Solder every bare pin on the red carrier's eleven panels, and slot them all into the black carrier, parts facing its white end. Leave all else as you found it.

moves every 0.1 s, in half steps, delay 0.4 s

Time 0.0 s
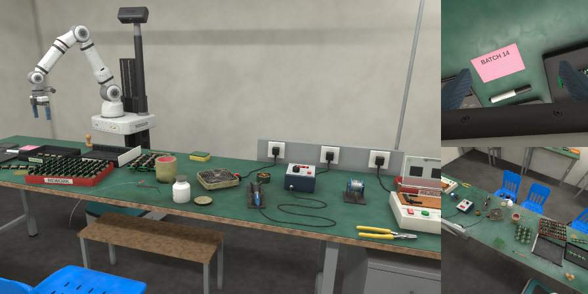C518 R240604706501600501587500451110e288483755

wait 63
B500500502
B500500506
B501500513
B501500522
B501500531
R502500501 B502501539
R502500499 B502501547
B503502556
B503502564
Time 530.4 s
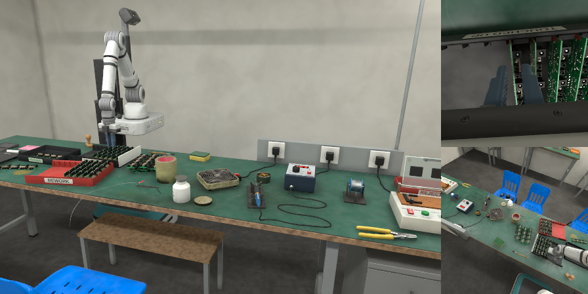C518 R351633668500600500595500470017e355493714

R492490454486466492500
R492494454486466492500
R492496454486468492500
R492496454484468491500
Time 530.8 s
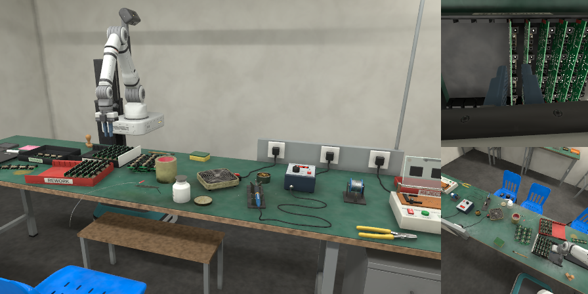C518 R350618663504600495598495482017e355487724

R493496457484468491500
R493494457486468492500
R494494455486466492500
R494496455484466491500
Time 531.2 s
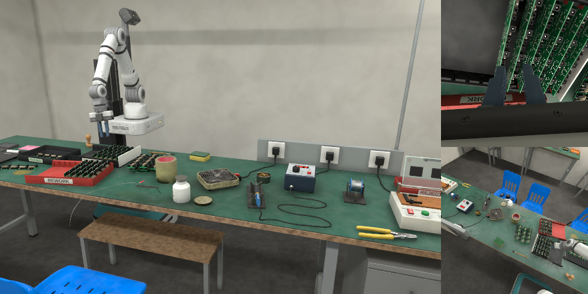C518 R349617653513598486599488507020e352488721

R493496457484468491500
R493494459486468492500
R493494459486468492500
R495494457484468491500
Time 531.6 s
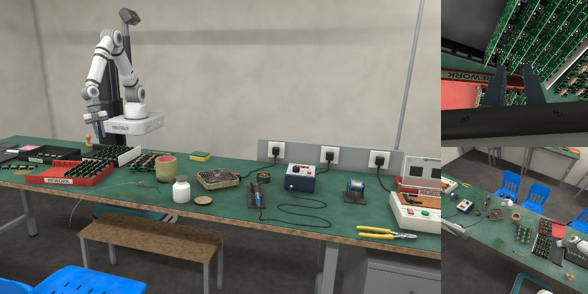C518 R348616644523595480593484532020e348491717

R495494457484468491500
R493496459486468492500
R493496459486468492500
R493498457486468492500
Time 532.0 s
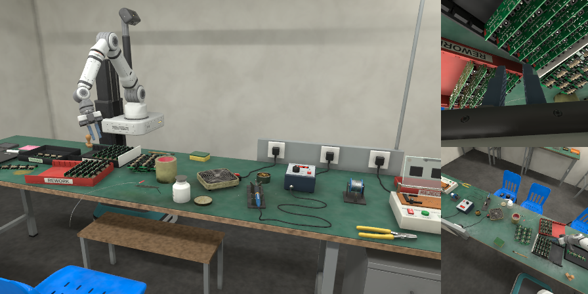C518 R346615635535591477582483555020e343496712

R492502454484468491500
R491508450484468491500
R490512445486468492500
R490520439486468492500
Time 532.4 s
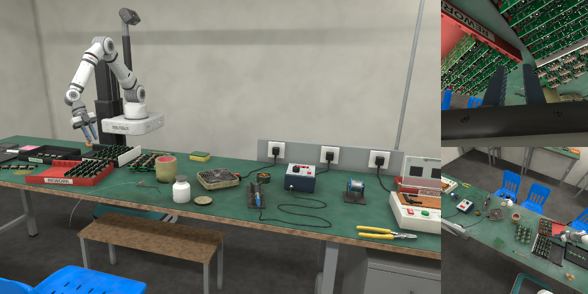C518 R345614625546585477565485575020e339502706

R488530432486468492500
R485542427486468492500
R484550421484468491500
R483550425486472492500
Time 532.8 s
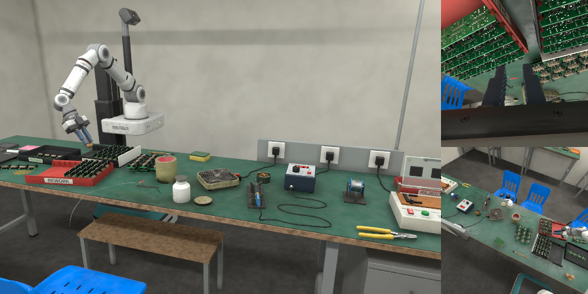C518 R343615615557580480544491589020e334513697

R486544438488478492500
R491530458491486493500
R497512481497494497500
R500502494
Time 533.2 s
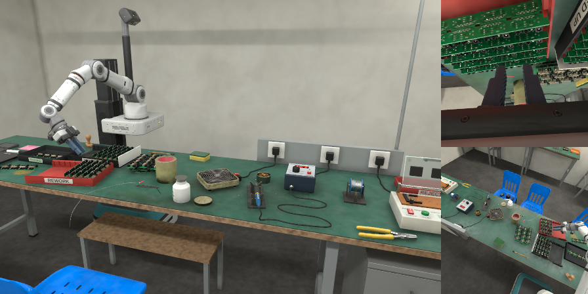C518 R341623599566574487520499598020e329536684

hold
hold
hold
hold
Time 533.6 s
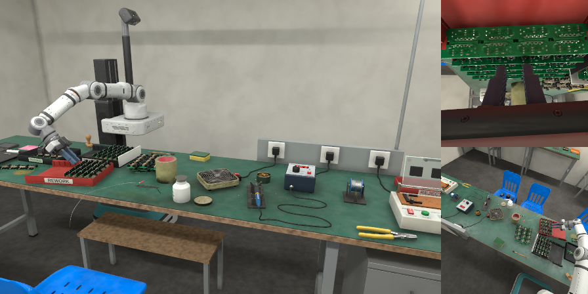C518 R339630590570571492508504600020e327558678

hold
hold
hold
hold
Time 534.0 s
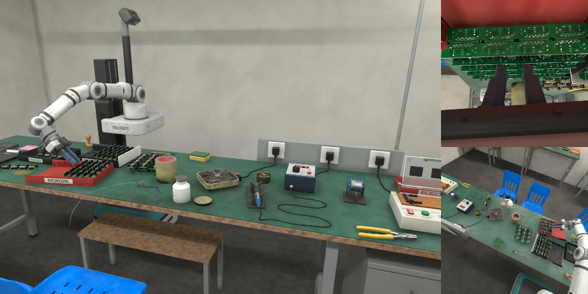C518 R339630590570571491509504600020e327558678

hold
hold
hold
hold
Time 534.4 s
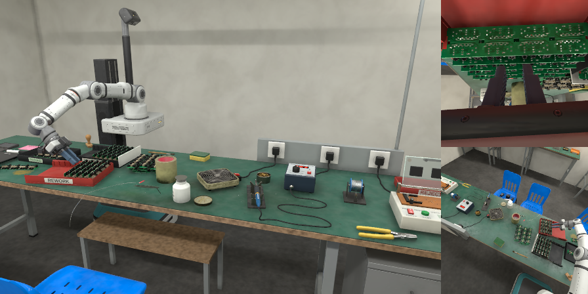C518 R339630590570571491509504600020e327558678

hold
hold
hold
hold
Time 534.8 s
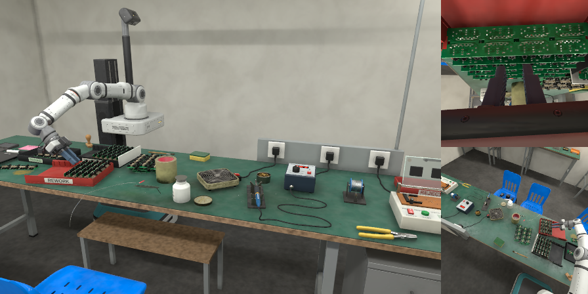C518 R339630590570571491509504600020e327558678

hold
hold
hold
hold
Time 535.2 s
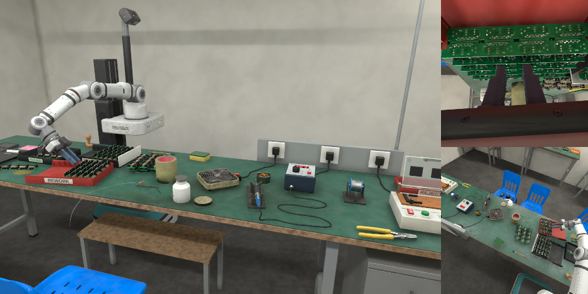C518 R339630590570571491509504600020e327558678

hold
hold
hold
hold
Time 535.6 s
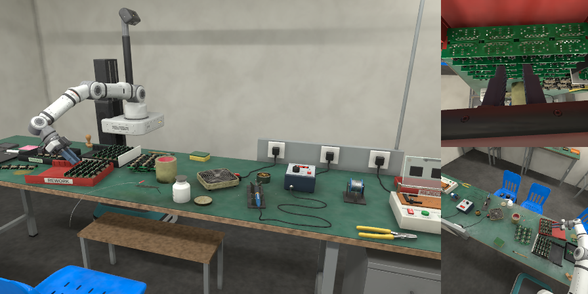C518 R339630590570571491509504600020e327558678

hold
hold
hold
hold
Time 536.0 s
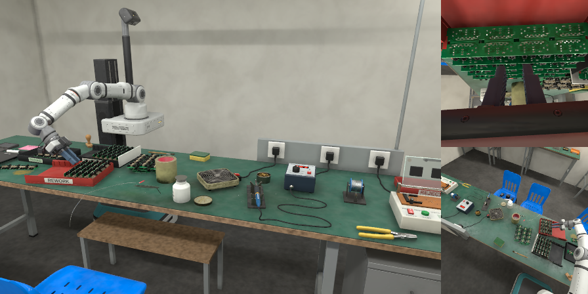C518 R339630590570571491509504600020e327558678

hold
hold
hold
R499498502505512504500
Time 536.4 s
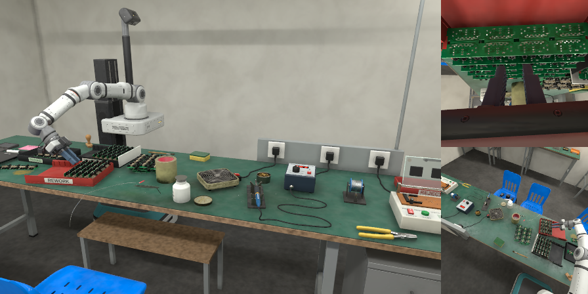C518 R339630590570571491509504600020e327558678

R500498506510524509500
R502496509513530512500
R501498511514532510500
R500500508514532510500
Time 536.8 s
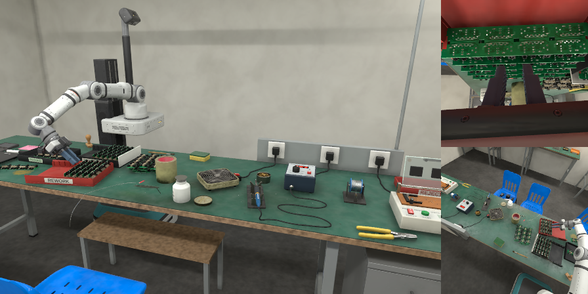C518 R339630590570571491509504600020e327558678

R499498510516532511500
R502498509516532511500
R501498511514532510500
R499498510513532512500
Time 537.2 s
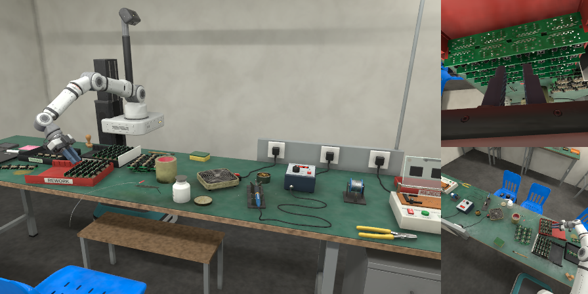C518 R339630591563576484529496596020e329545680

R499498510515530513500
R499498510516530511500
R499498510516532511500
R499498512516532511500
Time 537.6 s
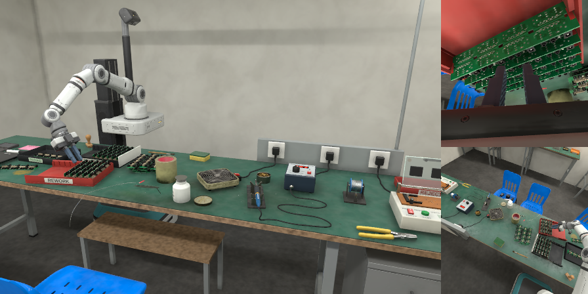C518 R339629593552583479551489585020e332535683

R501498513514532510500
R501500513514532510500
R501498513516532511500
R501498513516532511500
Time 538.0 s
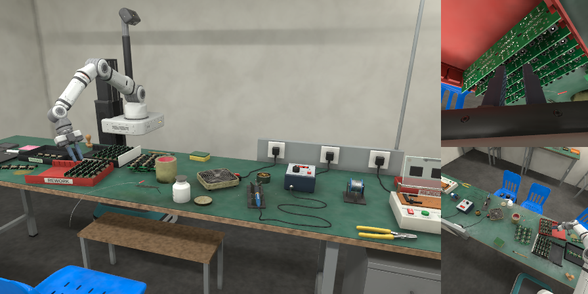C518 R339629596540589478571486569020e336529685

R501496513515532513500
R500496515515532513500
R500498515514532510500
R501500513514532510500
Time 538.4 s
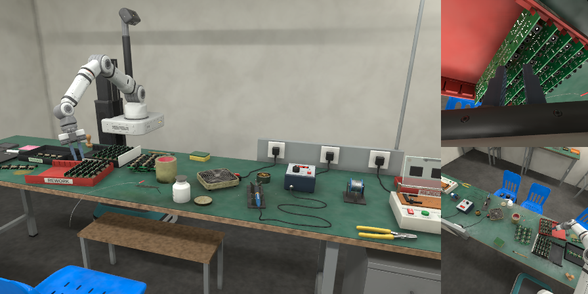C518 R338629598527594480586486549020e340524687

R501498513516532511500
R500496515516532511500
R500496515514532510500
R500498515514530510500
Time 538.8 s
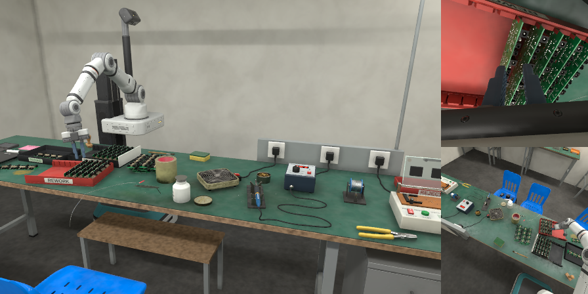C518 R338629601515598485596489526020e344522687

R501498513512526508500
R502500507507516504500
hold
hold
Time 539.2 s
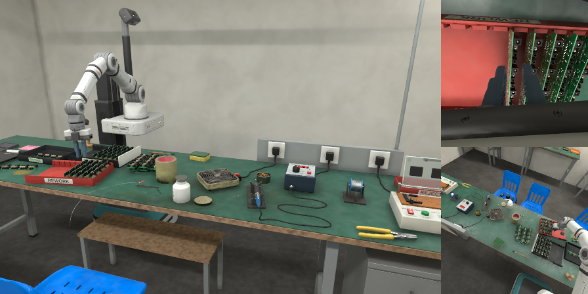C518 R338628604504600494600496502020e347522687

hold
hold
hold
hold
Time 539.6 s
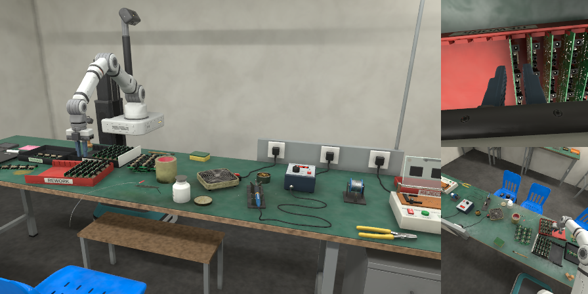C518 R339628606500600499599500489020e349522686

hold
hold
hold
hold
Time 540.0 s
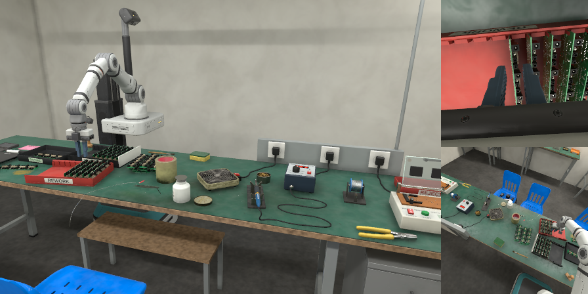C518 R339628606500600499599500489020e349522686

hold
hold
hold
hold
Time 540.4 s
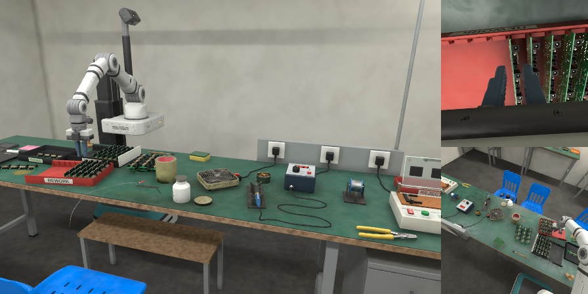C518 R339628606500600499599500489020e349522686

hold
hold
hold
hold
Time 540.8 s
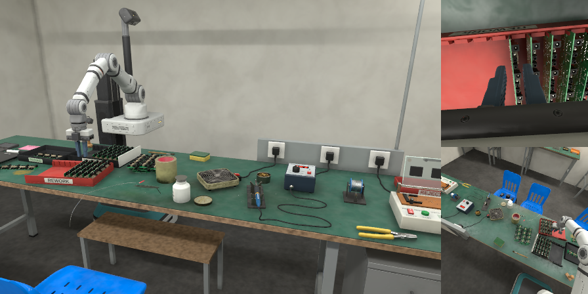C518 R339628606500600499599500489020e349522686

hold
R500518500502500501500
R498538499
R498546499
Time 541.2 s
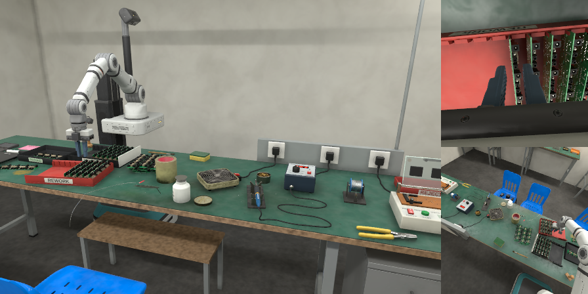C518 R339628606500600499599500489020e349522686

R500536500
R500520500
hold
R500500500
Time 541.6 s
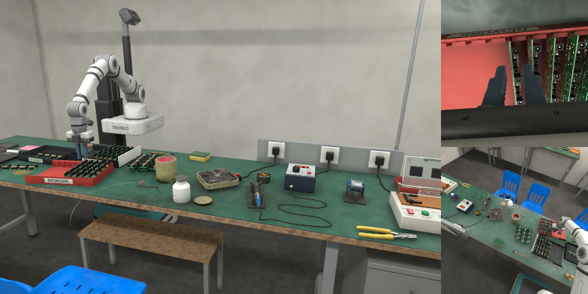C518 R339632606500600500599500489020e349525685

R500500500500500500480
hold
hold
hold
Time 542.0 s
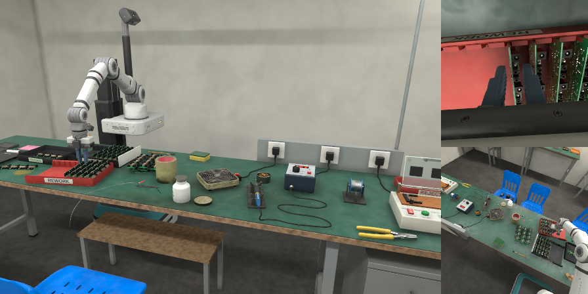C518 R338637606500600500599500489020e348528683

hold
hold
R502494501
R502470501
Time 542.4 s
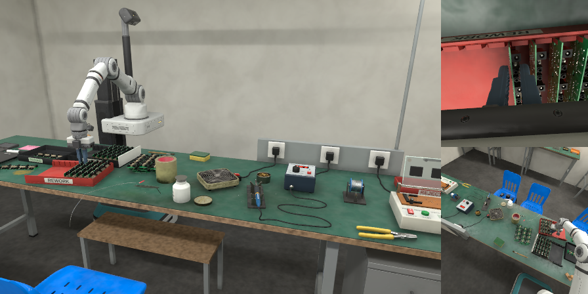C518 R338637606500600500599500489009e348528683

R502444501
R503426505
R503422513
R502416532
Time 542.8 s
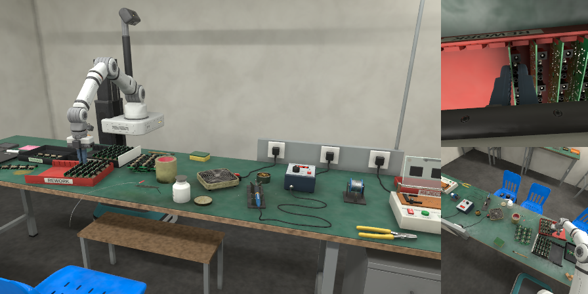C518 R338637606500600500599500489008e348528683

R505412551500502500500
R509422573500506500500
R511440588502508501500
R510464600502510501500
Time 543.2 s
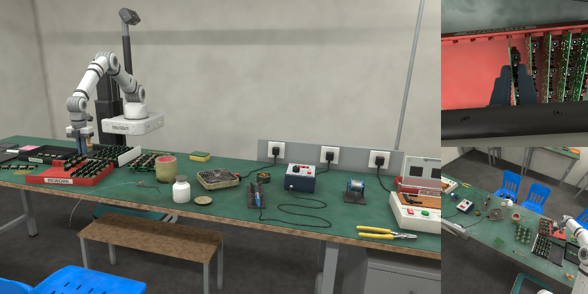C518 R339623607500600500599500489008e349520688

R509484608500510500500
R510496613501512498500
R513502611502512499500
R512514607502512501500
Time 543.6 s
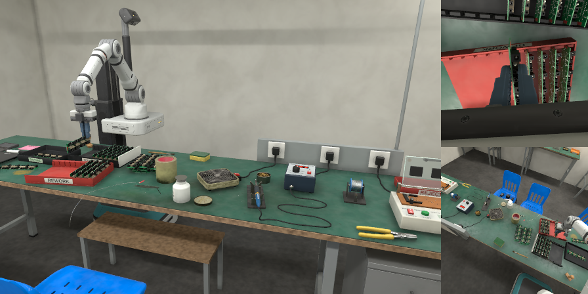C518 R340607621500600500599500486008e351503702

R511530603500510500500
R508554591500508500500
R506572574502506501500
R505572555
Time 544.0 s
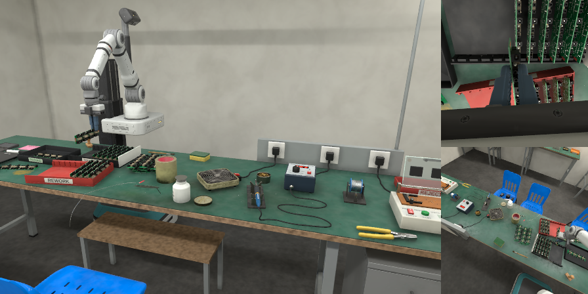C518 R342605645500600500597500477008e352490718

R505558541500502500500
R502532523
hold
hold
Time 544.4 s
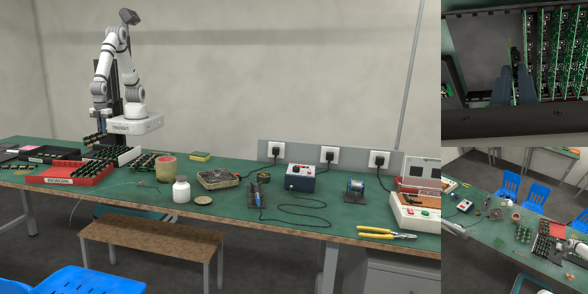C518 R344616665500600500596500471008e353487724

hold
hold
hold
R502498499
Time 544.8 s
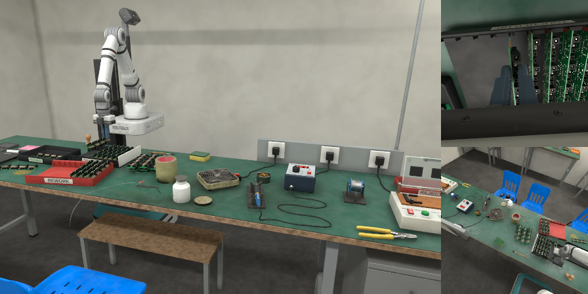C518 R344624670500600500595500470008e352488722

hold
hold
hold
hold
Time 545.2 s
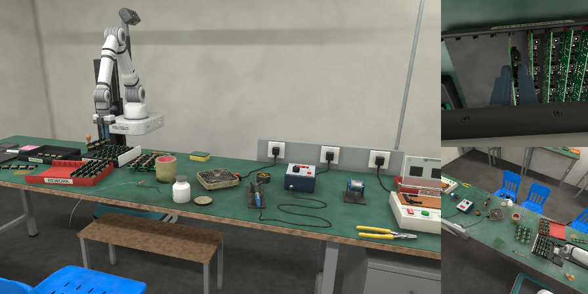C518 R344624670500600500596500470008e352488722

hold
hold
hold
hold
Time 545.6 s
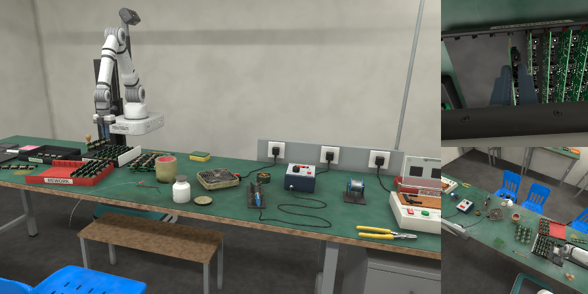C518 R345623670500600500596500470008e353488722

hold
hold
hold
hold
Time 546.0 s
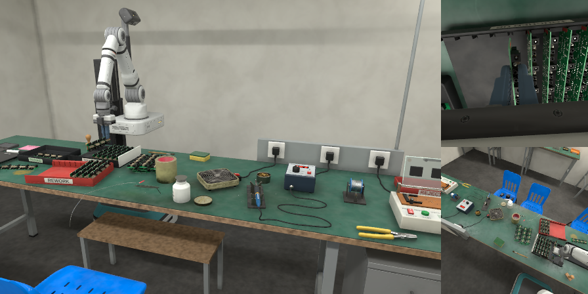C518 R345623670500600500596500470008e353488722

hold
hold
hold
hold
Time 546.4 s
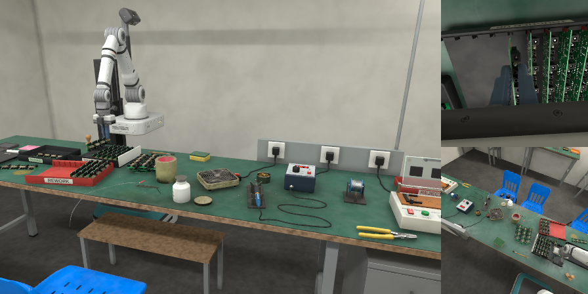C518 R345623670500600500596500470008e353488722

hold
hold
hold
hold
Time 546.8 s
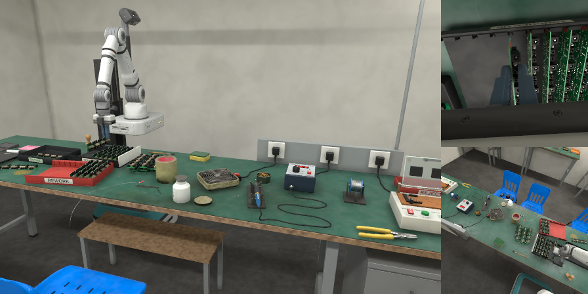C518 R345623670500600500596500470008e353488722

hold
hold
R498520501
R498540501
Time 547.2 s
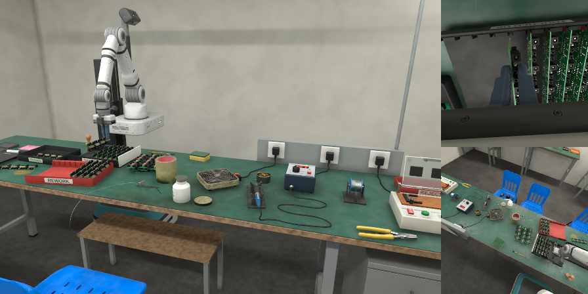C518 R345623670500600500596500470008e353488722

R500542500
R500530500
R499524502
R500524500
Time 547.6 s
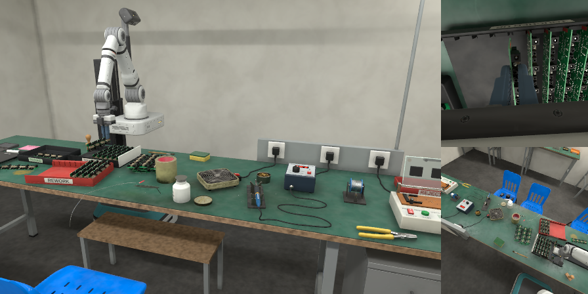C518 R344625670500600500596500470008e352489721

R500522500
R500520500
R500512500
R500504500
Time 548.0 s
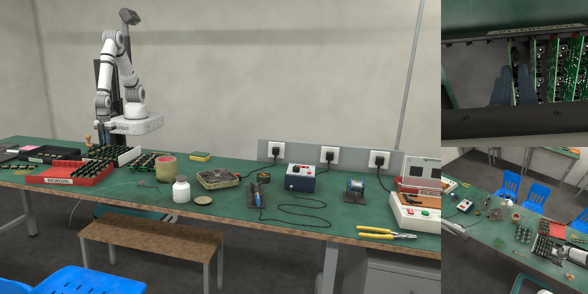C518 R344632670500600500596500470008e351492715

hold
R500500500
hold
hold
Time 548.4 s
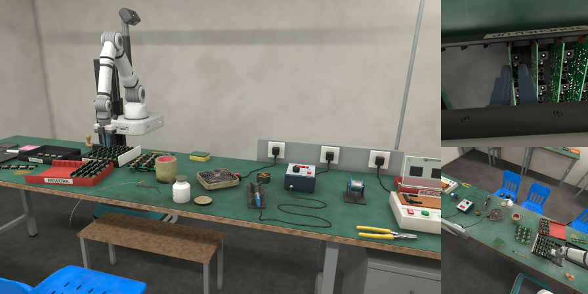C518 R344637670500600500596500470008e351495712

hold
R500500500500500500510
R500500500500500500509
hold
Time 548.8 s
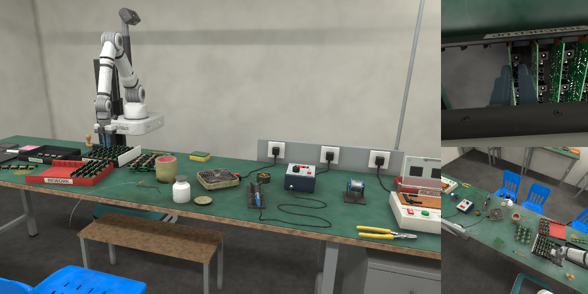C518 R344637670500600500596500470008e351495712

hold
R500496500
R500470500
R501440498
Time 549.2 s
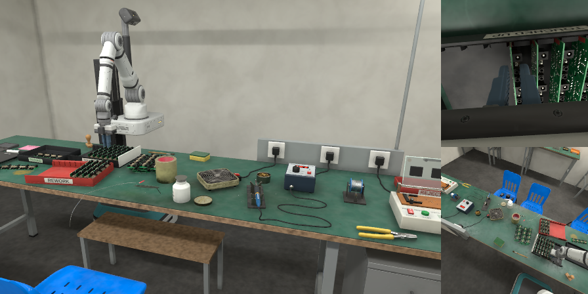C518 R344637670500600500596500470017e351495711

R500420492497494497500
R500418479493486496503
R499440466489478495500
R499468458488470492500
